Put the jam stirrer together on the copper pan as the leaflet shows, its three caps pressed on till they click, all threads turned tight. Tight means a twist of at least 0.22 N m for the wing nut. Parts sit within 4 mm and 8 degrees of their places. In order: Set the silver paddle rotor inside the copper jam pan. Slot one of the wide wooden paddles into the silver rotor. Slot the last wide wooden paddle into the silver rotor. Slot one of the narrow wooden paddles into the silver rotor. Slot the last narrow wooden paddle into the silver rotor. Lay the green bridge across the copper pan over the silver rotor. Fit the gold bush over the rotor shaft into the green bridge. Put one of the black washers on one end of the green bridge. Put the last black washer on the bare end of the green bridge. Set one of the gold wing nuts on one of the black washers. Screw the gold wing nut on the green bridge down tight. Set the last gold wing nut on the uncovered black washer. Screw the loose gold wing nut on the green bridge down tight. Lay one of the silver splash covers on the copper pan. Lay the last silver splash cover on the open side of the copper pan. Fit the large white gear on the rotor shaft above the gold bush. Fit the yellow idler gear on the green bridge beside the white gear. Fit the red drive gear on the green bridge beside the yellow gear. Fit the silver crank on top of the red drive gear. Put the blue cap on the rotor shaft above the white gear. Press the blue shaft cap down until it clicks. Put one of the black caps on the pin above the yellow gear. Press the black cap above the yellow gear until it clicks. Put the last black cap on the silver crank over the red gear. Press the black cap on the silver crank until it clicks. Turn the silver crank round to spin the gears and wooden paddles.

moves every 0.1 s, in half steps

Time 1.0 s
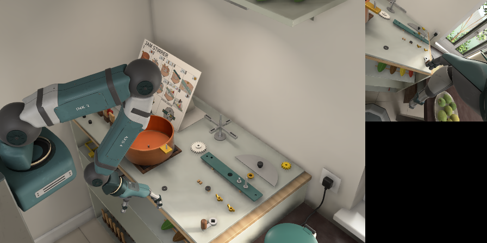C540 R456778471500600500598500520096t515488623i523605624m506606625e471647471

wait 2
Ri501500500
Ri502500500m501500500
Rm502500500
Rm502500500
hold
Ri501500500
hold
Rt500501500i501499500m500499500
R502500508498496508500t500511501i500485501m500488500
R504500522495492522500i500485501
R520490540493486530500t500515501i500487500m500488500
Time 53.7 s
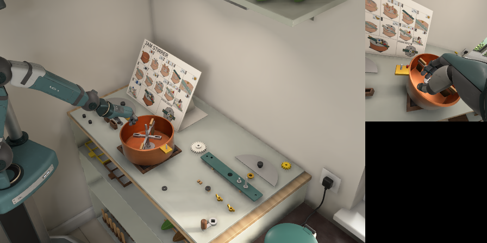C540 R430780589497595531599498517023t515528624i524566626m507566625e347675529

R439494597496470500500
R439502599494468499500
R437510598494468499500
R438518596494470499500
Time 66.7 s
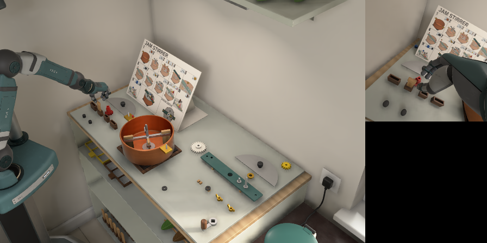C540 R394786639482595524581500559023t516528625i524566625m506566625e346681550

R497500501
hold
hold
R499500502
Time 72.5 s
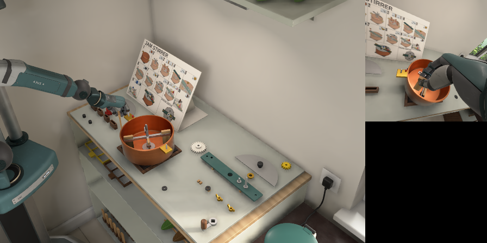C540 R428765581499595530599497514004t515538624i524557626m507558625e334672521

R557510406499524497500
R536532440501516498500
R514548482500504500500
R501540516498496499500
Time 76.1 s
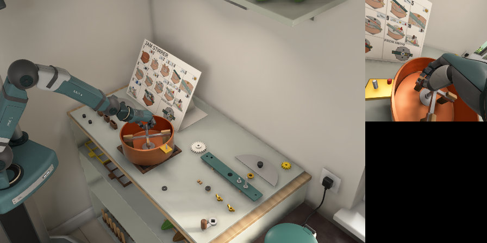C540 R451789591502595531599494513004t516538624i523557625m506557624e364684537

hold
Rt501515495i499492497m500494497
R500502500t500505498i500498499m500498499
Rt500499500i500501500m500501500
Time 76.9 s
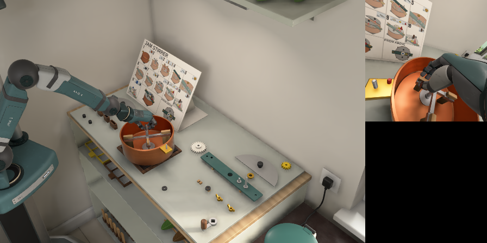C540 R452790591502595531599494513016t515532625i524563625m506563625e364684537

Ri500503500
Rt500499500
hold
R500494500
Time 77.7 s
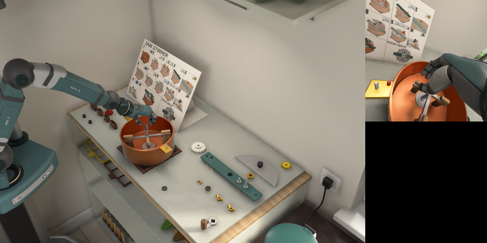C540 R451783590501597524598493521023t515528625i524566625m506566625e361682535

R500490504478474495500
R500492504478474495500
R498490504480474496500
R498492504480474496500
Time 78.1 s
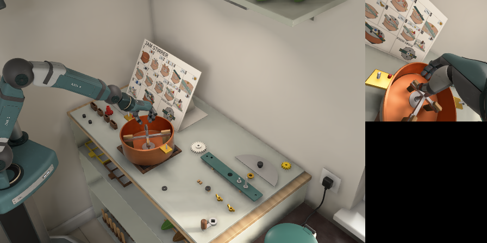C540 R451781591502600509592495540023t515528625i524566625m506566625e361682536

R500492504480472496500
R500492504480474496500
R499494502488484498500
hold
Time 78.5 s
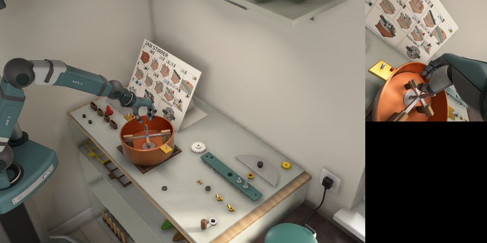C540 R451780591504600496584499555023t515528625i524566625m506566625e361682537

hold
hold
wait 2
R500500500 B501500499
hold
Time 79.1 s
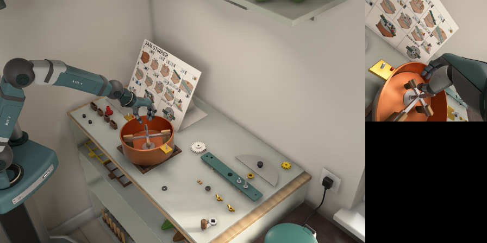C540 R452780591504600496584499555023t515528625i524566625m506566625e361682536

B502500499
B502500499
B503500498
B503500498
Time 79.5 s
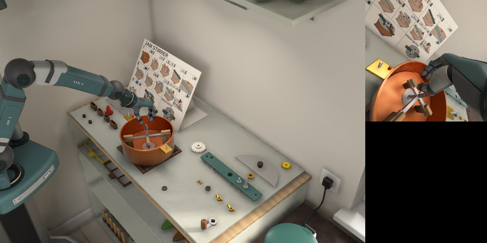C540 R453780590504600496584499554023t515528625i524566625m506566625e362682536

B504500497
B504500497
B504500497
B504500497
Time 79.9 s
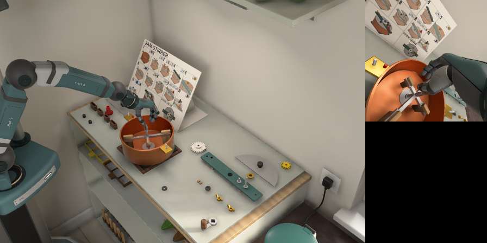C540 R455780588504600496584499554023t515528625i524566625m506566625e364682535

B504500497
B504500497
B505500497
B505500497
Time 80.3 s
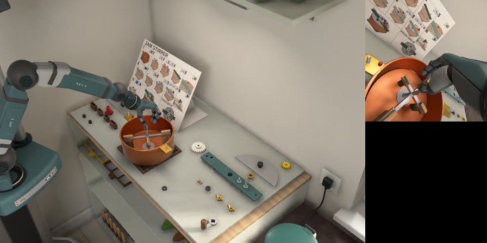C540 R457780586504600496585499553023t515528625i524566625m506566625e365682533

B505500496
B505500496
Rm501500500 B506500496
B506500496
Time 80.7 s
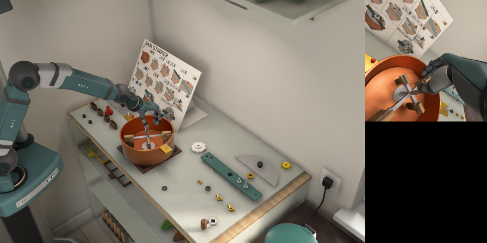C540 R459780583504600496585499552023t515528625i524566625m506566625e367682532

B506500496
B506500496
Rt500500499 B506500496
B506500496
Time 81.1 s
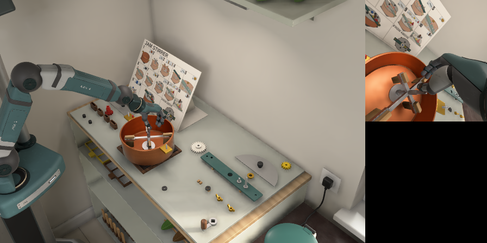C540 R462780580503600496586499551023t515528624i524566625m507566625e370682530

B506500496
B506500496
B505500496
Rt500500501 B505500497
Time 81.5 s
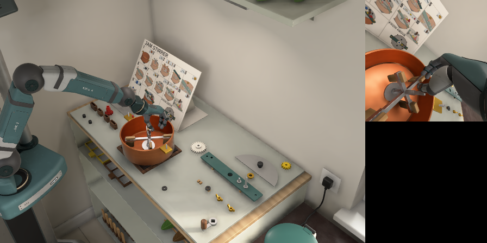C540 R465780577503600496587499550023t515528624i524566625m507566625e372682528

B505500497
B505500497
B505500496
B505500497
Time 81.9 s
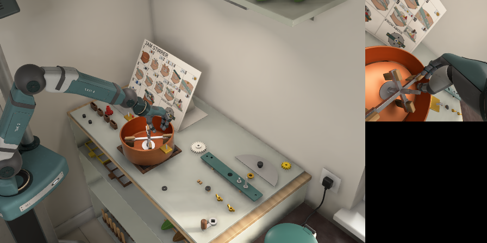C540 R467780575503600496587499549023t515528625i524566625m507566625e373682526

B505500497
B504500497
B504500497
B504500498
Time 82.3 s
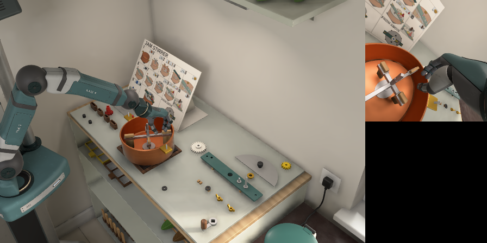C540 R469780572503600496587499549023t515528625i524566625m507566625e375682525

B504500498
hold
B502500498
B502500498
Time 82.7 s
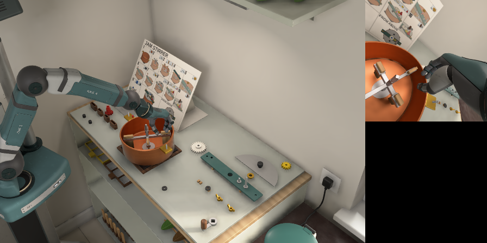C540 R470780571503600496588499548023t515528625i524566625m507566625e376682524

B502500498
B502500499
hold
hold
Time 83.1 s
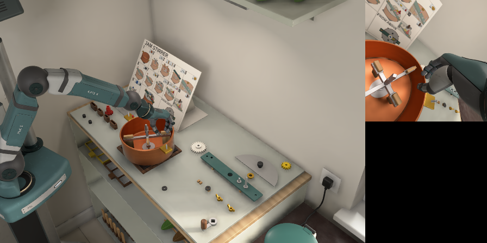C540 R471780570503600496588499548023t515528625i524566625m507566625e377682523

B501500500
B505500496
B515500490
B526500482
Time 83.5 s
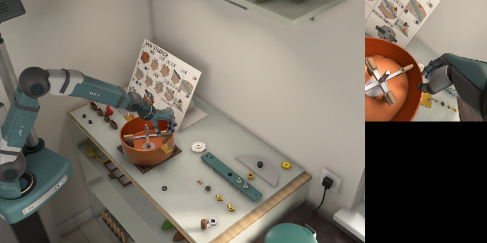C540 R474779566504600496589499547023t515528625i524566625m507566625e379682521

B537499475
B547499467
R501500498 B555498462
B562498459
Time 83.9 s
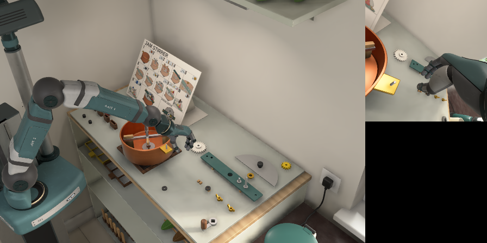C540 R495780539503600496593499538023t515528625i524566625m507566625e394682506

R502500496 B567497455
B571497454
B572497452
B571497453
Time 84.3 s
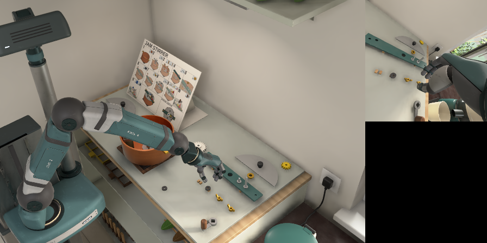C540 R519780498502600495597499525023t515528625i524566625m507566625e414682480

B569497454
B565497457
B560497461
B552498466
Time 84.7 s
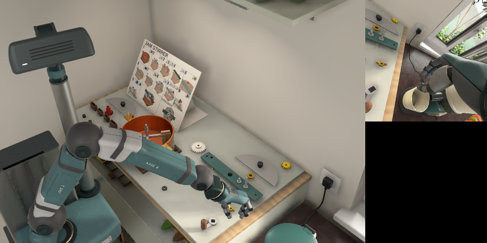C540 R537780458502600495599499513023t515528625i524566625m507566625e430682452

B543498473
B533499479
R498498504 B523499486
B512499494
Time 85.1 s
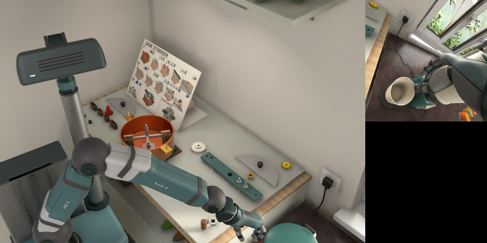C540 R543780440501600495600499508023t515528625i524566625m507566625e437682436

hold
hold
hold
hold
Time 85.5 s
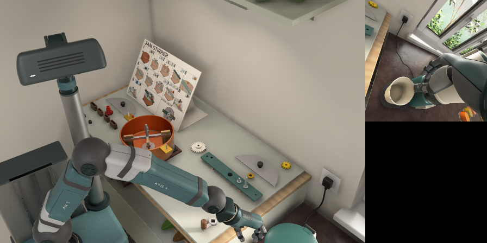C540 R543780440501600495600499508023t515528625i524566625m507566625e438682436

hold
hold
R498508546500490500500t500498500i500502500m500502501 B500500500
R496516593500482500500t500486500i500514500m500514501
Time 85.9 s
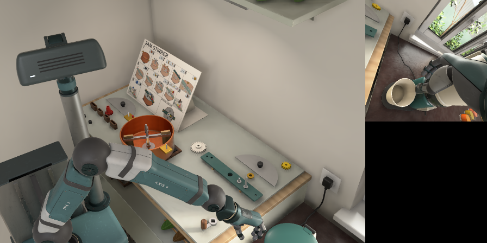C540 R543781445502600495599499512025t515527625i524567625m507567625e438682436

R495520620500478500500t500479500i500520500m500520500
R494520622500478500500
R493520621500478500500
R493518621500478500500
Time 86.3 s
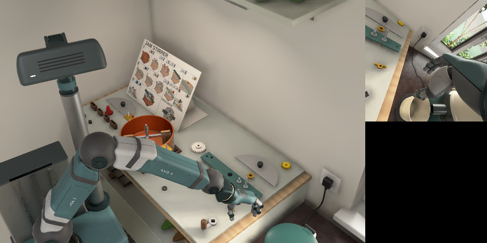C540 R542785469502600495596499527063t515508625i524586625m507586625e441684444

R493520623500478500500
R493518623501478498500
R492520622501478498500
R493518621500480500500
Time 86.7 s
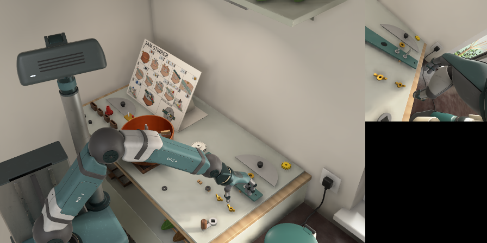C540 R541789493503600495591499542064t515507625i524586625m507586625e444688452

R494520622502480501500
R493522621502482501500
R491526620501482498500
R492532618501482498500
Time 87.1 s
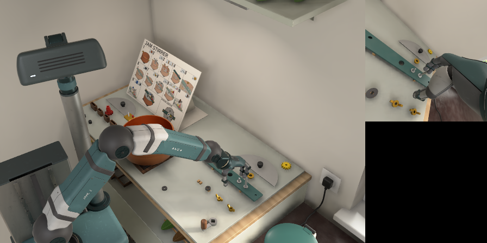C540 R540793517504600496584499554064t515507625i524586625m507586625e448695463

R493540616501482498500
R494544605500484500500
R494530567
R497510528
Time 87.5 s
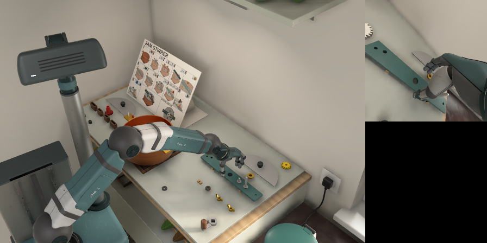C540 R539801534503600496579500561064t515507625i524586625m507586625e452705473

R498498504
hold
R499504502
R502522501
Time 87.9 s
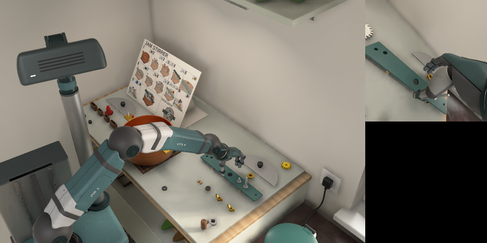C540 R539801534504600496579499561064t515507625i524586625m507586625e452705473

R502542501
R502546501
R500536500
R499518497
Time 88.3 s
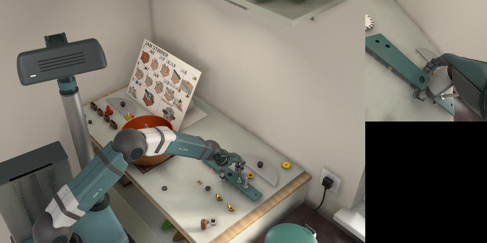C540 R539809535504600496579499561064t515507625i524586625m507586625e455709475

hold
R500500500
hold
Rt500505500i500495500m500495500
hold
Ri500495500
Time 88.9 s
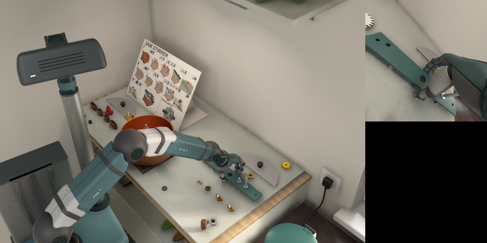C540 R539810535504600496579499561058t515510625i524583625m507583625e455709475

Rt500504500i500495500m500495500
Rt500504500i500495500m500495500
Ri500495500m500495500
Rt500504500i500495500m500495500
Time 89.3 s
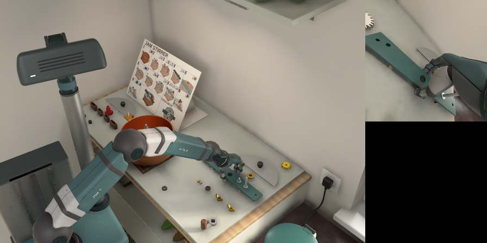C540 R539810535504600497579499561048t515514625i524577625m507578625e455709475

Rt500504500i500495500m500495500
Rt500504500i501500500m499500500
Rt500506499i500497499m499498499
Rt501518497i499492499m499493498
Rt502529493i498485497m500486496
Rt502531492i498484497m500485496
Rt503532491i498483496m500484495
hold
Rm499484495
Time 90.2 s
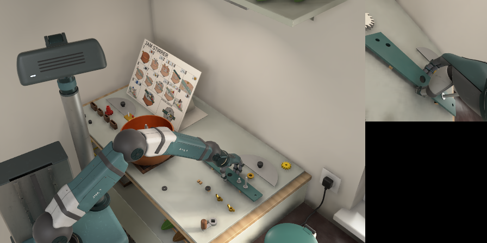C540 R539810535504600497579499561042t515518624i524574625m507575625e455709475

R501494498
R502466483500502500500
R505436464501506498500
R508420447501508498500
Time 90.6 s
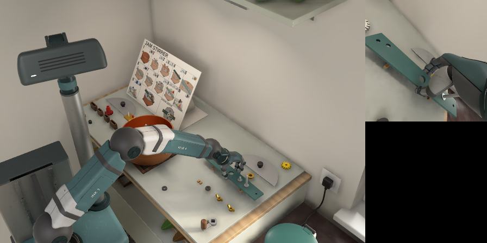C540 R540802530504600497581498559042t516518624i523574625m506574625e453705472

R508422438500510500500
R509426432499510502500
R510428430499510502500
R510428430500510500500
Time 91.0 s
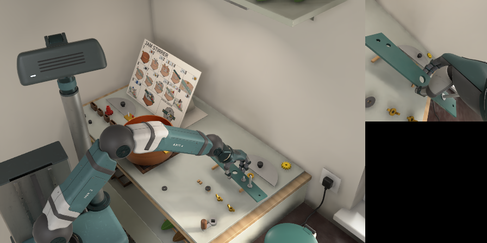C540 R542787517504600496585499553042t516518624i523574625m506574625e448696464

R510430430500512500500
R510428430500512500500
R510434435499510502500
R506456458499506502500
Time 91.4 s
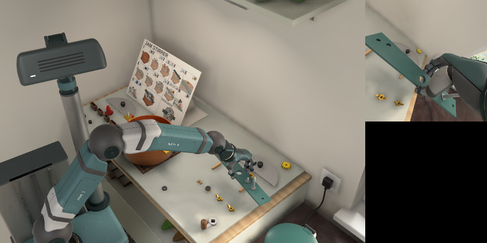C540 R544774504503600496589499546042t516518624i523574625m506574625e443689457

R503482481t501532491i499483496
R502498496500500500500
R501498498
hold
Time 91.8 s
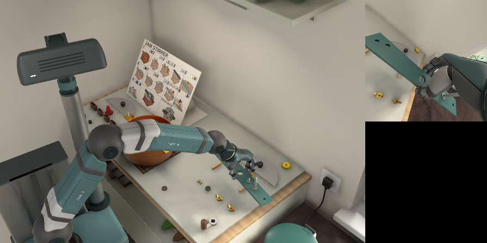C540 R544773503503600496589499546042t515518624i524574625m506575625e443688456

B494500505
B484500515
B471499527
R494496508 B460499537
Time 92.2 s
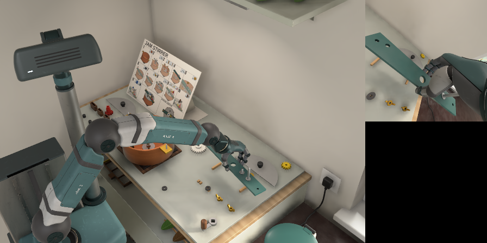C540 R537773518503600496586499551042t515518624i524574625m506575625e439688463

B451498546
B443497553
B436497560
R496498503 B432496562
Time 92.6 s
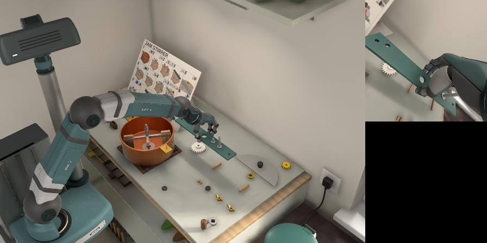C540 R510773560504600497577499563042t515518624i524574625m506575625e424688489

B430496566
B430496567
B432496563
B437496560
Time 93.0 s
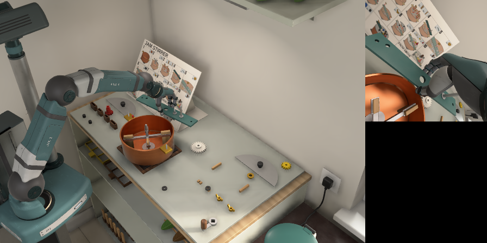C540 R470773604504600497564499577042t515518624i524574625m506575625e399688518

R501496498 B443497553
B451498544
R502496496 B461498535
B473499526
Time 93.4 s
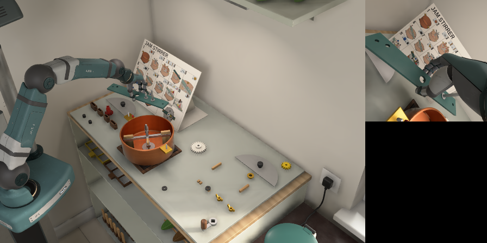C540 R439773628505600498554499584042t515518624i524574625m506575625e377688536

R502498496 B485499514
R505498496
hold
Rt503532491i498483496
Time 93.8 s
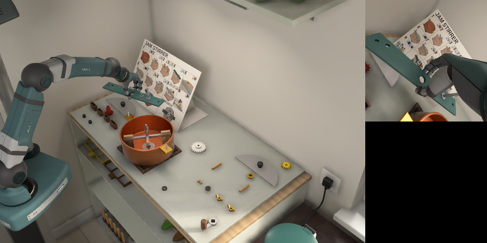C540 R437773630505600498553499585042t515518624i524574625m506575625e373688538

hold
hold
hold
hold
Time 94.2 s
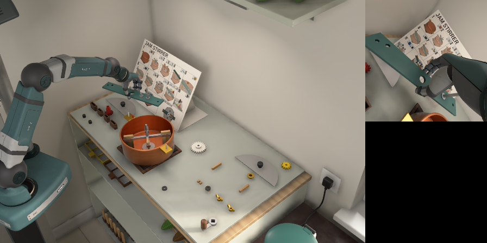C540 R436773630505600498553499585042t515518624i524574625m506575625e373688538

R513496459500506500500 B500500500
R527494419500512500500
R536492394500516500500
R535492396500518500500
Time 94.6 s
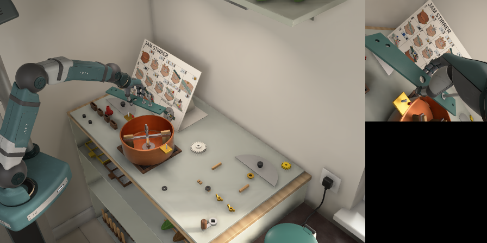C540 R441773615505600498560499580042t515518624i524574625m506575625e372684531

R536494399500518500500
R539494396500518500500
R538496394500518500500
R537496395499520502500
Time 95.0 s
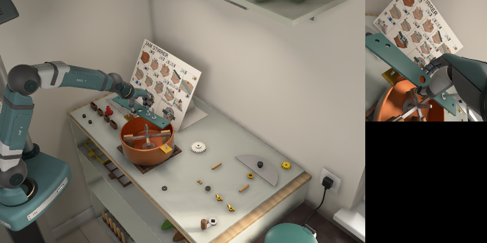C540 R448772597505600498569498572042t515518624i524574625m506575625e370679522

R537500395499520502500
R536504402498518499500
R523504435498512499500
R512500473
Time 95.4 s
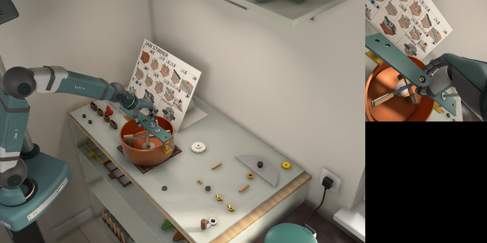C540 R454773579504600497578499563042t515518624i524574625m506575625e369677515

R503498495
hold
hold
hold
hold
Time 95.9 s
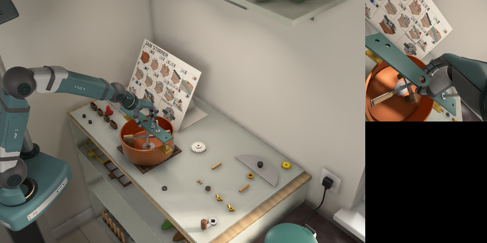C540 R454773579504600496577499563042t515518624i524574625m506575625e369677515

R501498498
hold
hold
hold
R500516500502504501500
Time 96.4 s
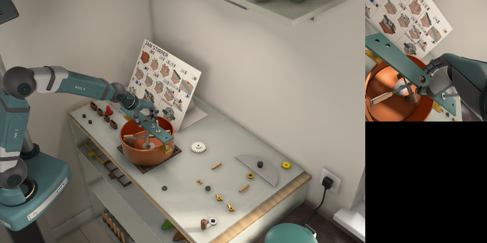C540 R454773579504600496578499563042t515518624i524574625m506575625e369677515

R502530501504506502500
R502526501504506502500
hold
R498498499
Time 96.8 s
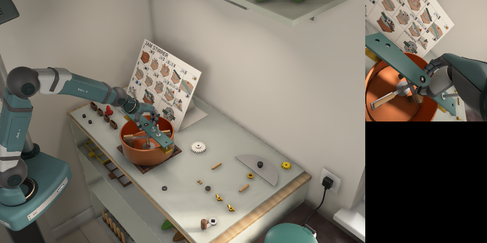C540 R455778579503600498580499561042t515518624i524574625m506575625e371678516

R498498499500500500500
hold
hold
R500496500
